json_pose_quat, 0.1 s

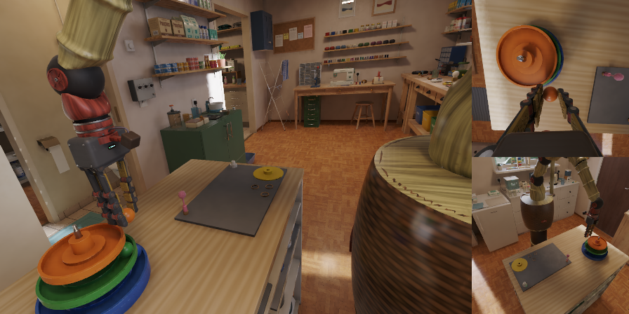R 632 220 185, 0 -1 -100, 25 -97 1, 33. Base. Camera 174 428 458, 53 -76 -37, -84 -54 -10
{"arm": {"position": [0.632, 0.220, 0.185], "rotation": [0.005, 0.992, 0.127, 0.000], "gripper": 0.033}, "base": [0.000, 0.000, 0.000]}

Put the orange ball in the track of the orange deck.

{"arm": {"position": [0.642, 0.258, 0.184], "rotation": [0.000, 0.991, 0.131, 0.000], "gripper": 0.024}}
